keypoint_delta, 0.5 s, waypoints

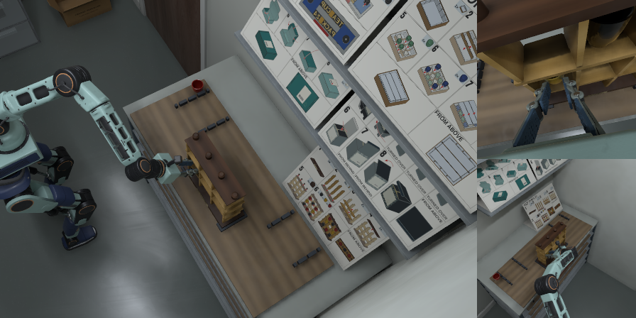R -68 1603 714, 59 72 37, 53 0 -85, 30. Base. Camera 1744, 6 90 43, 100 -7 0

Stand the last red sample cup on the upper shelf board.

R505500503500500501500500501 B500500500
